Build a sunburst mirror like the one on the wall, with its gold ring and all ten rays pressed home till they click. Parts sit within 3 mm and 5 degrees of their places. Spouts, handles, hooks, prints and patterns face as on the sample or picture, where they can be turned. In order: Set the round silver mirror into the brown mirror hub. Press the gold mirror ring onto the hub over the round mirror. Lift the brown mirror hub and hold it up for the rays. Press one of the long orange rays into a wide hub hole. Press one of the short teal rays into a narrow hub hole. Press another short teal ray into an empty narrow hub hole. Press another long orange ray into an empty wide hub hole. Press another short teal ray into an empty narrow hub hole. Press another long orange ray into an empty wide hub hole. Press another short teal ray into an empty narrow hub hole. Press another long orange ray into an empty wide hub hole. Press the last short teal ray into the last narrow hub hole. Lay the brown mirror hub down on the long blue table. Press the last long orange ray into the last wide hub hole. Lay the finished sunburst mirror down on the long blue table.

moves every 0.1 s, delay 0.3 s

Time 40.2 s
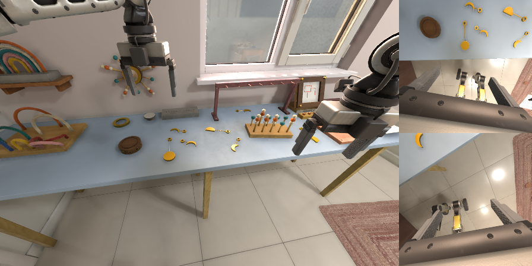C539 R574557307500600500600500492110e608481248 L464535346500600500600500492110e414492295

hold
B503500496
B510500485
B519500471
R501501501 L502501502 B529499456
B537498445
R502501500 B543497436
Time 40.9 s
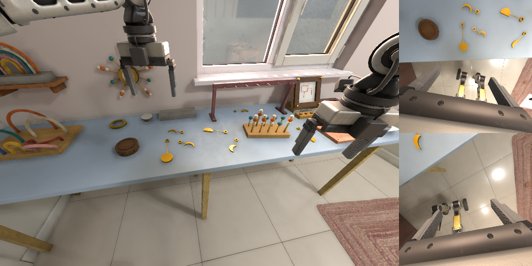C539 R574557307500600500600500492110e608481248 L464535346500600501600500492110e414492294

B546497430
L501500500 B548497426
B547497427
B545497431
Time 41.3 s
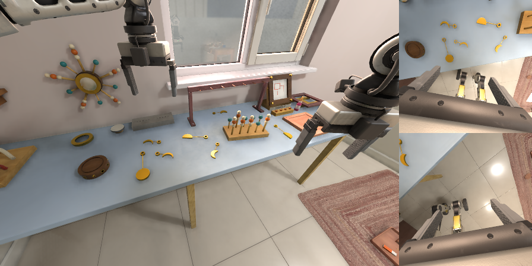C539 R574557307500600500600500492110e608481248 L464535346500600500600500492110e413492290

B541497437
B535498447
B527499459
R499499499 B517499473
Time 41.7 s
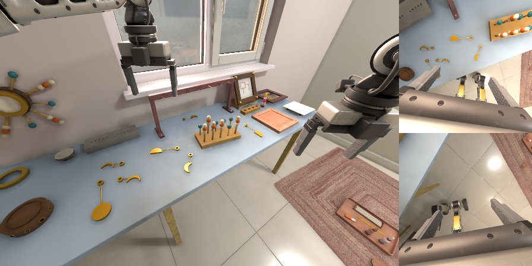C539 R574557307500600500600500492110e608481247 L465535346500600500600500492110e413492291

L498499499 B508500487
R499499500 L498499498 B502500504
B502500522
R498500501 B504500539
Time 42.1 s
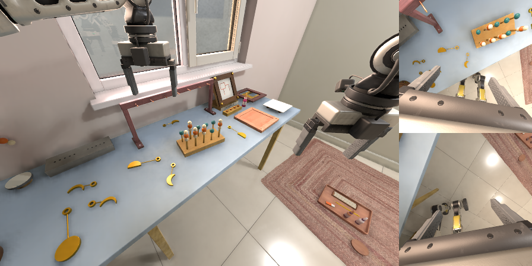C539 R574557307500600500600500492110e608481247 L464535346500600500600500492110e414492294

L499501501 B506501552
B507501562
B508500567
B508500567
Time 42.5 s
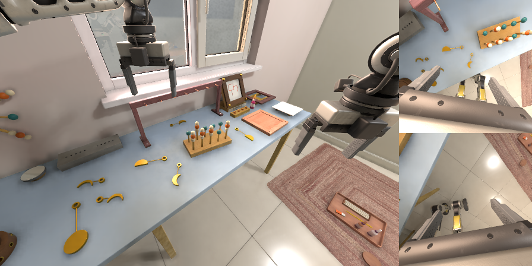C539 R573557307500600500600500492110e609481245 L464535346500600500600500492110e416492296

R500500501 L500500500 B508500562
B506500553
R500500500 B504500539
L502499499 B502500522
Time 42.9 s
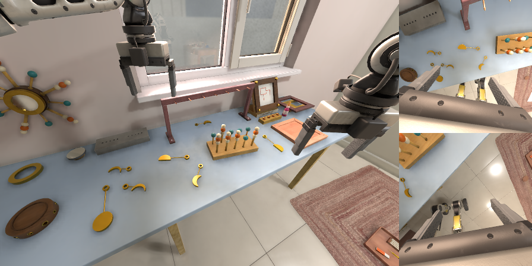C539 R573557307500600500600500492110e609481245 L464535346500600500600500492110e416492297

R501500498
R502500499 L502500500
R501500499
R500500500
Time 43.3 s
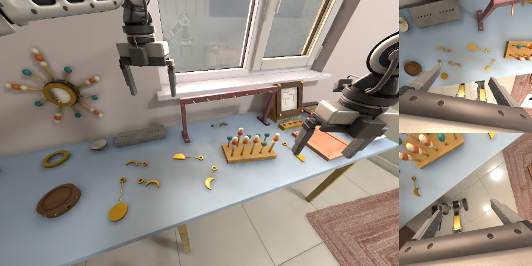C539 R574557307500600500600500492110e608481248 L464535346500600500600500492110e414492295

hold
hold
L488508503501498500500
L474518507503495501500
L463525511504493501500
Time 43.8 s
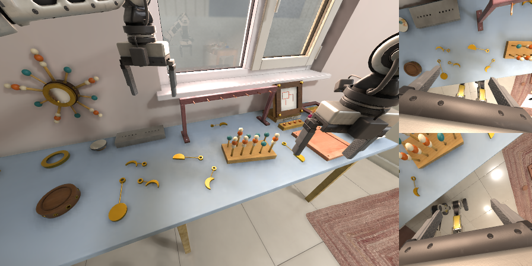C539 R574557307500600500600500492110e609481248 L464535346500600500600500492110e414492295

L459527512504493501500
L457529512504493501500
L457529512505493501500e475514488
L457529512505492501500e478513488
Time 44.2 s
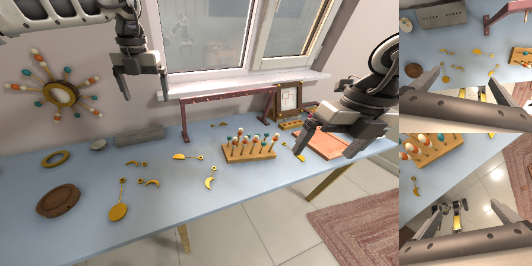C539 R574557307500600500600500492110e609481248 L455542349499600504600501498110e408496293

L457528512505492501500e480514489
L457529512505493501500e482514490
L457529512505493501500
L457529512505492501500
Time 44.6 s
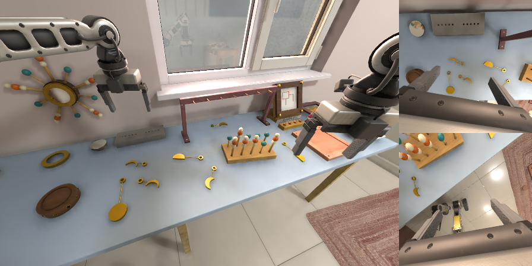C539 R574557307500600500600500492110e609481248 L436554354497599510600502509110e397502289

L457530512504492501500
L457529512504492501500
L457529512505492501500
L457529512505493502500
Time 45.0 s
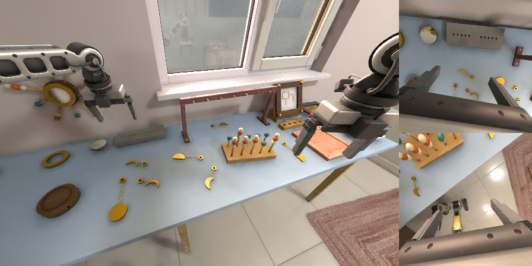C539 R574557307500600500600500492110e609481248 L418567359494598517598502520110e390509285

L457529512505493502500
L458528512505492501500
L457528511505492501500
L457529512505493501500
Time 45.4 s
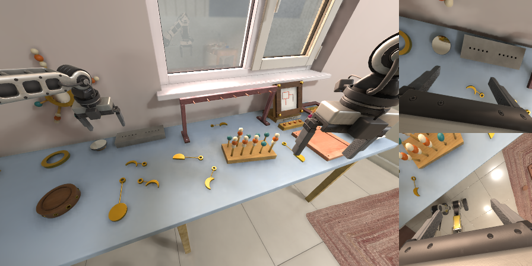C539 R574557307500600500600500492110e609481248 L399579364491597522595502531110e386516283

L459529512505493501500
L470526509504494501500
L483522505
L493513502501499500500
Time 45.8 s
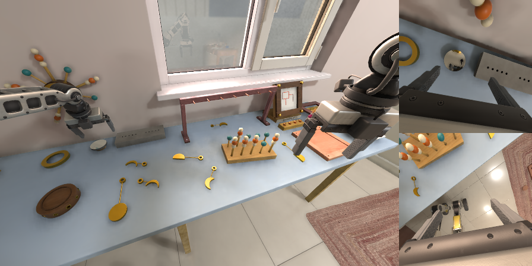C539 R574557307500600500600500492110e609481248 L380592369486595528591501542110e386523284

L498504501
hold
hold
hold
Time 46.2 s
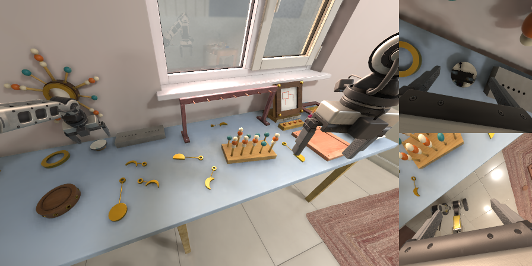C539 R574557307500600500600500492110e609481248 L371601371484594530588500547110e389528287

L500510500500500501477
L500519500e505506506
L500521501
L500516500
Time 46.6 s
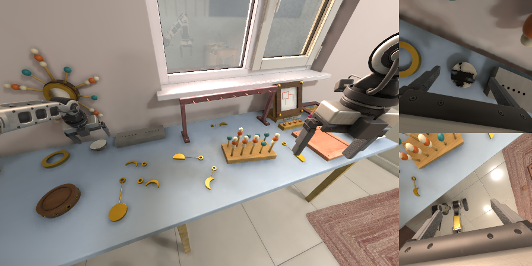C539 R574557307500600500600500492110e608481248 L371602372484594530588500547104e389528287

L500509500
hold
L500500500
hold
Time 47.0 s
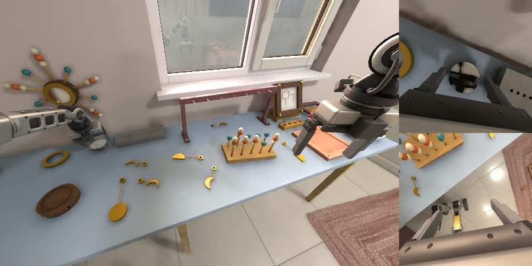C539 R574557307500600500600500492110e608481248 L371609372483594530588501547087e391531289

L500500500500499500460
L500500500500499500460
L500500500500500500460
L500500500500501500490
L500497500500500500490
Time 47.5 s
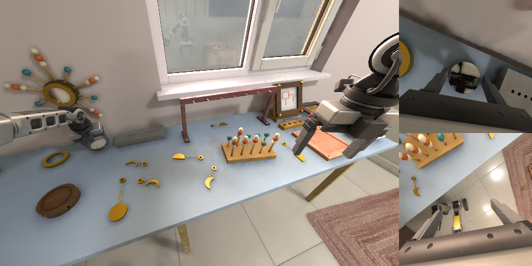C539 R574557307500600500600500492110e609481248 L371610372483594530588500548069e391532289

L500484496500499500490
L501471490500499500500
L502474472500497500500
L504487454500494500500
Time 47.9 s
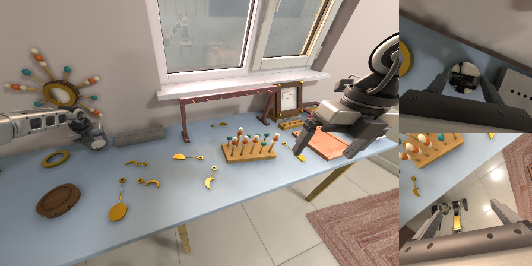C539 R574557307500600500600500492110e609481248 L371609372483594530588500548069e391532289

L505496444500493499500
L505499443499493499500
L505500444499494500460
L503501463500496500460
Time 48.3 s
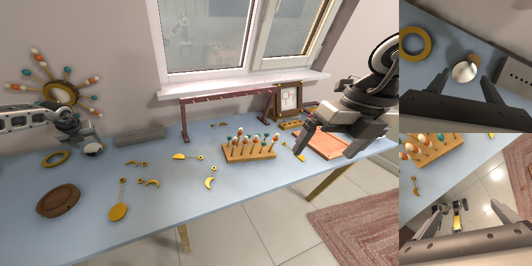C539 R574557307500600500600500492110e608481248 L372600357481594530585500553061e381524276

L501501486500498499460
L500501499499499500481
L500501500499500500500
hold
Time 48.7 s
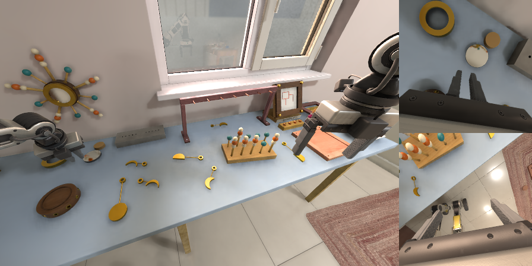C539 R574557307500600500600500492110e609481248 L374599339479594529581500559005e372526256

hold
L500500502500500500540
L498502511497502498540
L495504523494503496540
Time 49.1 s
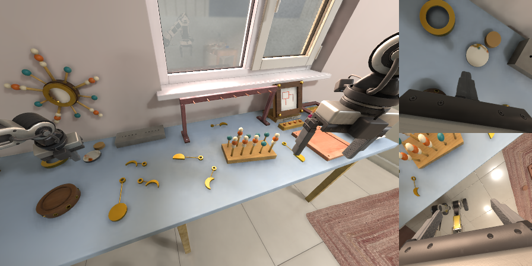C539 R574557307500600500600500492110e609481248 L374600339480594528581500559000e371526256

L493506533492504495540
L493507537491505494540
L496510529493504495530
L498512517496503497500
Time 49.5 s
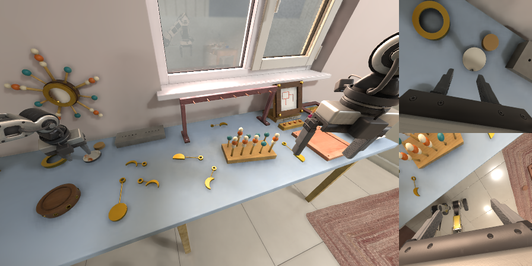C539 R574557307500600500600500492110e608481248 L372601345484596523582500557068e374525263

L498508507
hold
hold
hold
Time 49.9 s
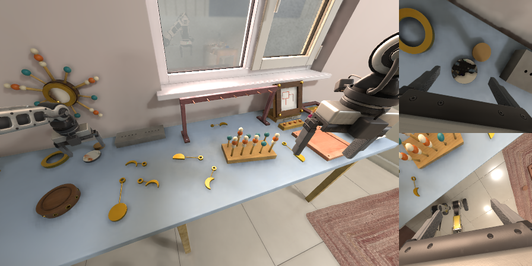C539 R574557307500600500600500492110e608481248 L371605356491599514585500552110e383527280

hold
L499510499500500500477
L499520498
L500522499
L500516500500499501500
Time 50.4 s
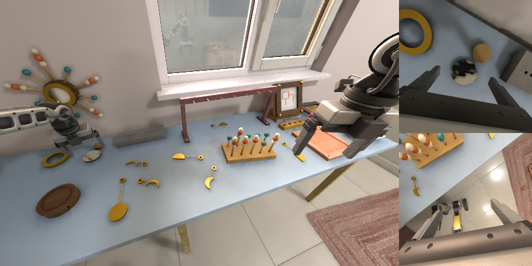C539 R574557307500600500600500492110e608481248 L371606356491598515585500552110e383527281

L500509500
hold
hold
hold
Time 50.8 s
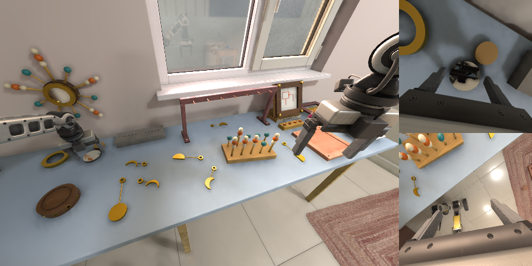C539 R574557307500600500600500492110e608481248 L371614356490598514585501553087e385531282

L500500500500500500460
L500500500500500500460
L500500500500500500460
L500500500500501500490
L500491499500500500490
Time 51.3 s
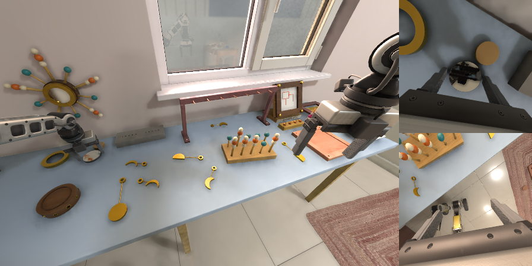C539 R574557307500600500600500492110e608481248 L371614356490598515585501553070e385531282

L500476496500499500490
L501469485500498500500
L504474467500496500500
L506484453500495499500
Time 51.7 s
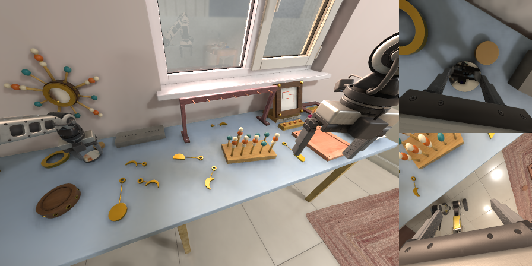C539 R574557307500600500600500492110e609481248 L371613355490598514585501552067e385530282

L507492447500494499500
L507496446500493500500
L507497445499493500500
L507497445499493499500
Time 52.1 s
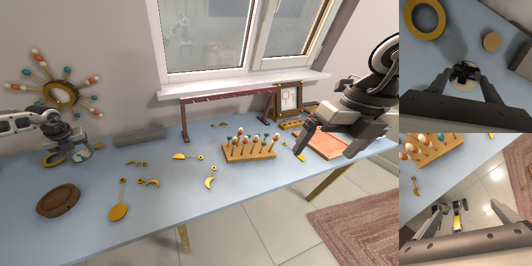C539 R574557307500600500600500492110e608481248 L372602343490598515582500557067e375525267

L507497445499493499500
L506501452499494500500
L504507465499495500500
L503509480
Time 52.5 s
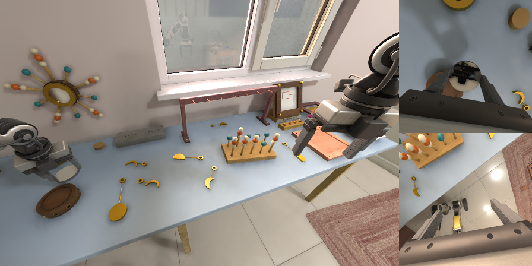C539 R574557307500600500600500492110e608481248 L375600320489598514576500565067e369530243

L501505492
L500501498500500500500
hold
hold
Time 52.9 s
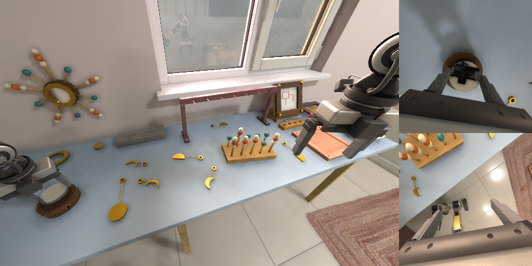C539 R574557307500600500600500492110e608481248 L377602304488598512571500570067e369533229

L498504500
L496508501
L496508501e500502501
L498507500e500503499
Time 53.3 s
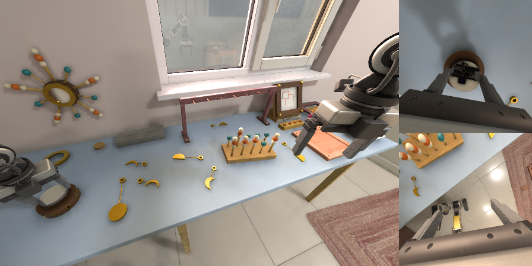C539 R574557307500600500600500492110e609481248 L377603304488598512571500570067e369533228

L499505500
L500505500
hold
hold
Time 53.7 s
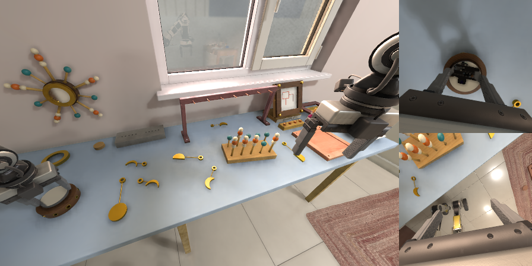C539 R574557307500600500600500492110e608481248 L376606304488599512571500570067e369533229

L500501500500500500540
L500501500500500500540
L500501500501500500527
hold
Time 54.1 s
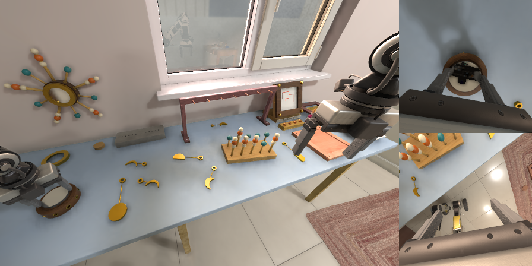C539 R574557307500600500600500492110e608481248 L376607304488598512572500570067e369533229

L500498500
L497486504
L492476509501500501500
L480481521503500503500
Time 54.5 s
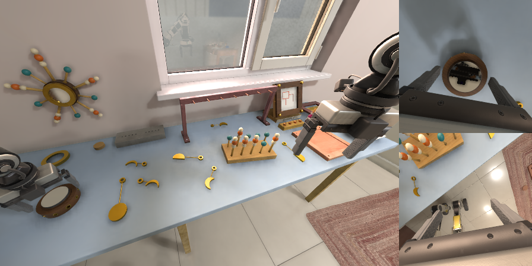C539 R574557307500600500600500492110e608481248 L376607304487598513572500570110e369533229

L470493534504500504500
L464499540505500505500
L463501540506500506500
L464501540506500506500
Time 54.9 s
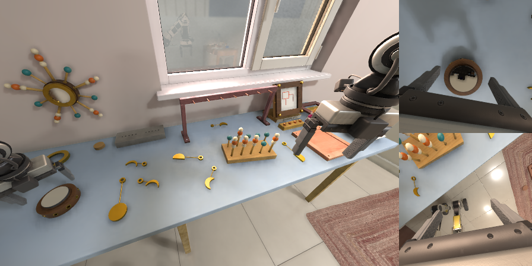C539 R574557307500600500600500492110e608481248 L372600309486598515571500570110e369533231

L464501540506500505500
L463501540506501505500
L463501539506501506500
L464501540505500506500e511496541
